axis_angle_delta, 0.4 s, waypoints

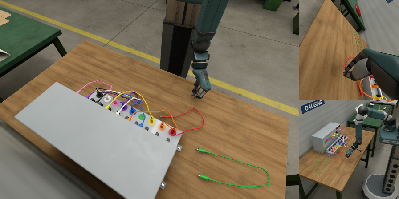R 475 198 870, 19 -19 -96, 70 72 0, 0, tips 15 38 124, 16 55 125, 6 44 74. Camera 929 135 1447, -51 -20 -83, -35 94 -1

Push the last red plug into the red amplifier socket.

position: 2.3 -1.8 3.1; rotation: 0.04 0.01 -1.00 3.0; thumb: 0.0 0.0 0.0; index: 0.0 0.1 0.0; middle: 0.0 0.0 0.0
